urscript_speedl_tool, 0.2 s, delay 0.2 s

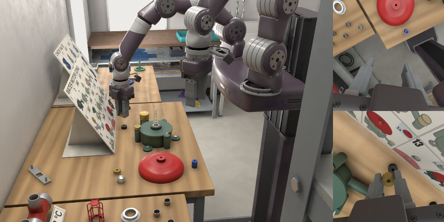R -185 605 1252, -1 100 0, -84 -1 55, 23. L 83 385 894, -1 100 1, 53 0 85, 54. Base. Camera 1545, 0 43 90, 100 1 0

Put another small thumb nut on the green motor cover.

speedl(in_tool([0.113, -0.084, -0.055, 0.01, 0.00, -1.57]), a=5) # right
rq_move(255) # right
speedl(in_tool([0.000, 0.000, 0.000, 0.00, 0.00, 0.00]), a=5) # left
rq_move(108) # left
set_base([0.000, 0.000, 0.00])
